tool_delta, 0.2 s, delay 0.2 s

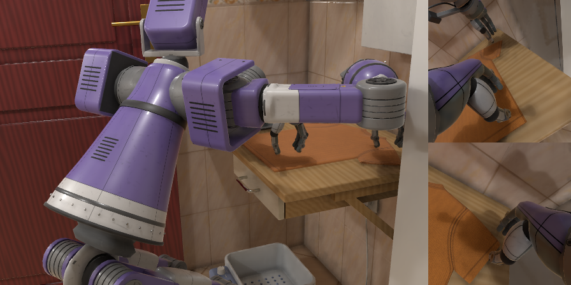R 466 426 1164, 0 100 0, 100 0 10, 45, tips 15 17 124, 21 77 125, 4 77 125, -12 77 122. L 186 426 1147, 0 100 0, -98 0 -22, 45, tips 15 -17 124, 21 -76 125, 4 -77 125, -12 -77 122. Base. Camera 1268, -2 33 94, 100 5 0

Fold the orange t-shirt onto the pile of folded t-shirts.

R501500516t500500500i500500500m500500500r500500500 L499500517500500500499t500500500i500500500m500501500r500500500 B500500500
